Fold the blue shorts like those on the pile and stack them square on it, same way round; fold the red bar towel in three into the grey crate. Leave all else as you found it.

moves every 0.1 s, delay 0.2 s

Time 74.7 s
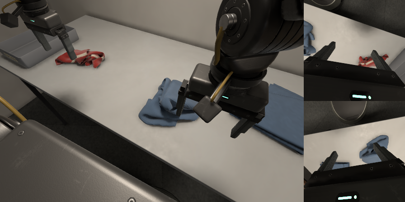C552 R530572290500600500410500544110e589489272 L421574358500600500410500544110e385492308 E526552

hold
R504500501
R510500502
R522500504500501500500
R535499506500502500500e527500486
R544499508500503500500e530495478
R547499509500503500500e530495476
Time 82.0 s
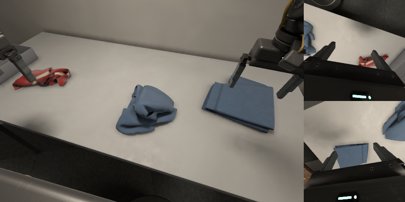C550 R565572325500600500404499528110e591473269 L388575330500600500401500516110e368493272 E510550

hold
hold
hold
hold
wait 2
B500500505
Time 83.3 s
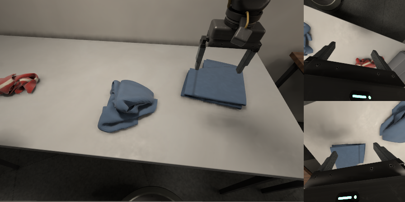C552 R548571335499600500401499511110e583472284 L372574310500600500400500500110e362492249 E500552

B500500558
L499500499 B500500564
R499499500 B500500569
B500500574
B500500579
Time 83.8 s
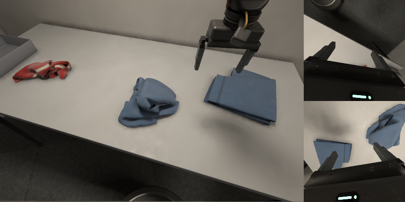C552 R548571335500600500401500511110e580472286 L372574310500600500400500500110e362492245 E500552

B500500581
L500500499 B500500583
R500500499 B500500585
B500500585
B500500586
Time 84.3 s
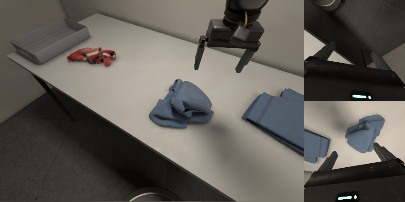C552 R548571335500600500401500511110e582472284 L372574310500600500400500500110e362493249 E500552

B500500584
B500500583
B500500581
B500500578
B500500573
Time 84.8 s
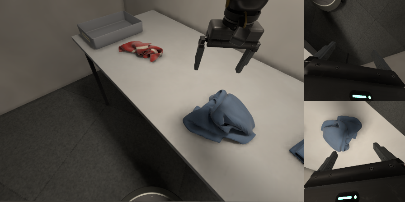C552 R548571335500600500401500511110e580472287 L372574310500600500400500500110e361493245 E500552

B500500569
B500500563
B500500557
R501500500 B500500550
L501499501 B500500543
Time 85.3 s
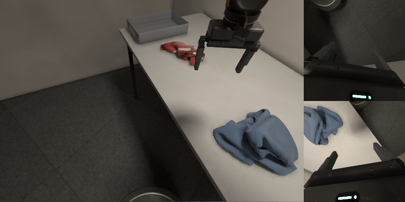C552 R548571335500600500401500511110e582472284 L372574310500600500400500500110e362493249 E500552

B500500536
R501500500 B500500528
L501500500 B500500519
R502500499 L501500501 B500500511
B502500504
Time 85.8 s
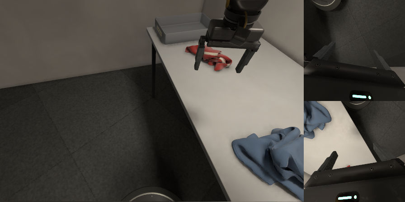C552 R548571335500600500401500511110e582472285 L372574310500600500400500500110e362492248 E500552

B510500500
L501500501 B523500499
B537500499
B549500500
B558500500
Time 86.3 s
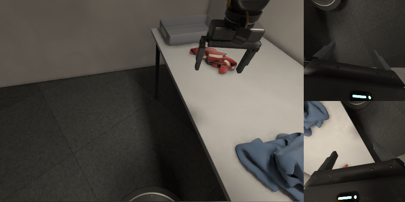C552 R548571335500600501401500511110e582472288 L372573311500600501400500500110e362493253 E500552

B562500500
B564500499
R500499499500501500500 B563500499
B557500500
B548500500
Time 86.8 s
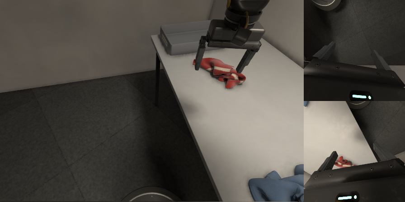C552 R548571335500600500401500511110e583472288 L372574310500600500400500500110e363492253 E500552

B537500500
B524500500
hold
B502500496
B499500489
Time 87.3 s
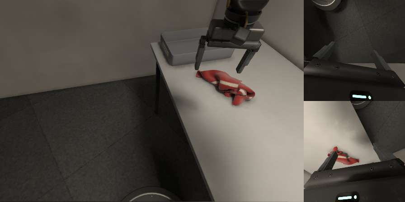C552 R548571334500600500401500512110e582472283 L372574310500600499400500500110e363492248 E500552

B500500481
B500500473
R502501501 L502500502 B500500465
R502501500 B500500458
L501499499 B500500452
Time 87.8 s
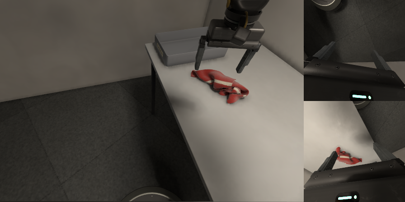C552 R548571335500600500401500511110e584472283 L372574310500600500400500500110e363492251 E500552

L501499500 B500500446
R501500500 B500500440
B500500434
B500500429
B500500425
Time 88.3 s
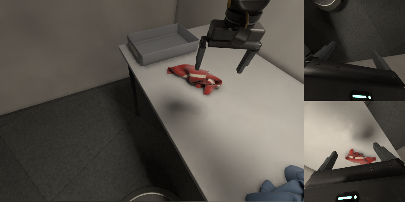C552 R549571334500600500401500511110e585472282 L373574311500600500400500500110e364492253 E500552

B500500421
B500500418
R501500500 L501500501 B500500417
B500500414
B500500413
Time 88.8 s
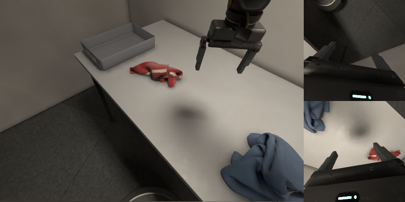C552 R549571334500600500401500511110e585472282 L373574311500600500400500500110e364492254 E500552

B500500413
B500500414
B500500416
B500500418
B500500420
